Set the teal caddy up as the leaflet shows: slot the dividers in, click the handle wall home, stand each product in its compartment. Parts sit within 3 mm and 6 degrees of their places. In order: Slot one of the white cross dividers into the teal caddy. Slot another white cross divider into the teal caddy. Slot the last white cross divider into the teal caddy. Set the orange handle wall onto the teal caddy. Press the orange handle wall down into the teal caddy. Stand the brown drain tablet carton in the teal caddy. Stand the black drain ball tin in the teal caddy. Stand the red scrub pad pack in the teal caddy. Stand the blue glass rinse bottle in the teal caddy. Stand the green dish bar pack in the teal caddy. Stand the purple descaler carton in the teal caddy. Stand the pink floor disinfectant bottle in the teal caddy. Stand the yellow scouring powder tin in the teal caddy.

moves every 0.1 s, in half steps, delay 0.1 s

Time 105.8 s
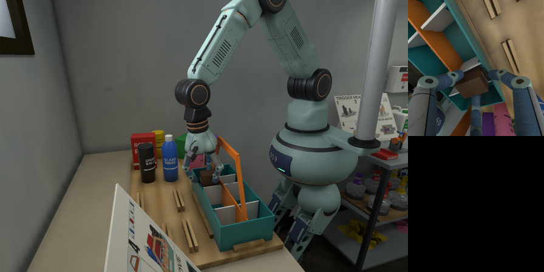C519 R502587406515599504428507569053t500465646i529517647m470517646e542463438

R500498500
R500486500
R500472500
R500466500
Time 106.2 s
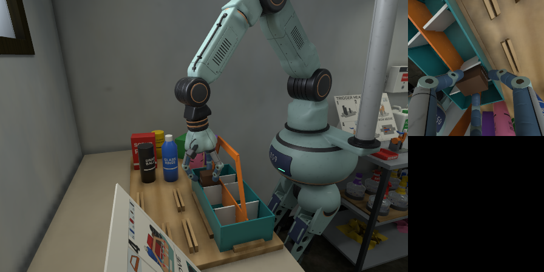C519 R502585406515599504428507569053t500465646i529517647m470517646e543462439

R500472500
R500484500
hold
hold
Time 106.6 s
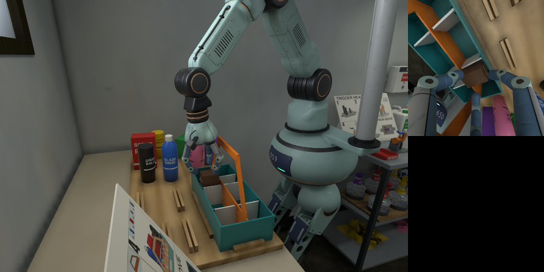C519 R502580406514599504428507569053t500465646i529517647m470517646e545460440

R500500500
hold
hold
hold
